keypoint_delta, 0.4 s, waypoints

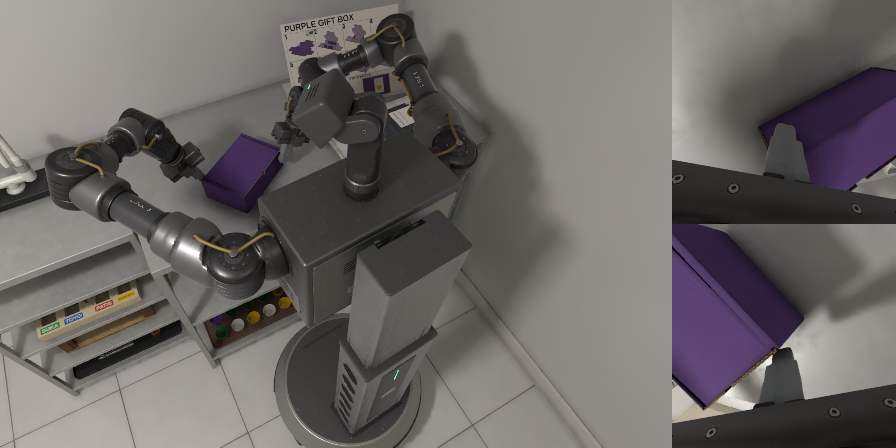R -138 1028 968, -34 91 -21, 78 40 47, 0. L -372 1027 883, 34 91 22, 78 -41 48, 0. Base. Camera 1091, 2 82 57, 100 -3 0

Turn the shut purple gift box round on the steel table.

R467500549496498498503501502 L533500451501500499501500499
